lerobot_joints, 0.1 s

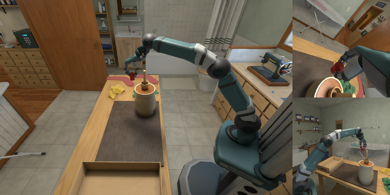R joints -7 33 50 59 0, 734 93 391, 0 0 -100, 99 11 0, 32, tips 15 23 124, 21 71 125, 4 71 125. Torso joints 575. Camera 248 675 799, 43 -65 -62, -84 -54 -1
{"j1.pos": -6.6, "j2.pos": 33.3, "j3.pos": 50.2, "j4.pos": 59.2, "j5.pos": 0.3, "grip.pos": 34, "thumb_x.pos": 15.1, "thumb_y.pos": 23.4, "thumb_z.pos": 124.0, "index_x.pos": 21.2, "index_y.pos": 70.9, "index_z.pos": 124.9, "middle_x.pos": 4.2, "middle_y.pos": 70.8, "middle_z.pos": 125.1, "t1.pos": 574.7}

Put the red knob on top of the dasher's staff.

{"j1.pos": -2.9, "j2.pos": 32.3, "j3.pos": 46.4, "j4.pos": 64.1, "j5.pos": 0.2, "grip.pos": 18, "thumb_x.pos": 16.3, "thumb_y.pos": 40.6, "thumb_z.pos": 119.9, "index_x.pos": 20.4, "index_y.pos": 59.4, "index_z.pos": 122.1, "middle_x.pos": 4.7, "middle_y.pos": 63.4, "middle_z.pos": 123.1, "t1.pos": 574.7}
